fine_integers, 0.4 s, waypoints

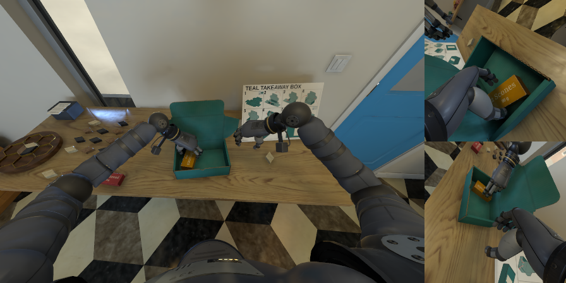R 480 -191 167, 15 -8 -99, 44 90 0, 50, tips 15 14 124, 21 79 125, 4 79 125, -13 80 122, -27 82 109. L 536 58 64, 18 5 -98, 24 96 10, 64, tips 14 -7 124, 24 -86 126, 6 -86 126, -10 -41 64, -22 -39 58. Base. Head -6 49. Camera 128 -8 614, 65 -7 -76, -11 -99 0
48023,-19077,16663,6653,29008,-598,4964,1477,1445,12414,2065,7904,12508,412,7914,12515,-1266,7982,12153,-2715,8189,10911,53599,5770,6370,3787,29380,1134,6387,1440,-706,12447,2386,-8565,12556,643,-8620,12560,-1009,-4063,6389,-2204,-3939,5760,0,0,0,-1078,8565

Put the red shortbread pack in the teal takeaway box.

48000,-19073,16675,6652,29005,-598,4963,1486,1455,12416,2067,7885,12506,416,7947,12558,-1262,7989,12149,-2796,8108,10964,53504,5796,13827,3797,29401,1134,6336,1539,-806,12447,2383,-8524,12556,639,-8642,12562,-1008,-4057,6504,-2097,-3929,5896,-1,0,-3,-1079,8561
